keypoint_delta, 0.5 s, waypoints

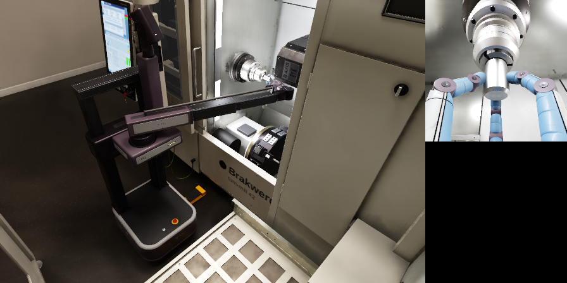R 426 885 1825, -34 3 94, 53 -82 22, 35, tips 0 -25 146, 23 13 146, -22 13 146. Camera 1363, 0 63 78, 100 -1 0

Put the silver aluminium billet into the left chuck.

R496500505507488503492513496t501521491i473484484m523487488
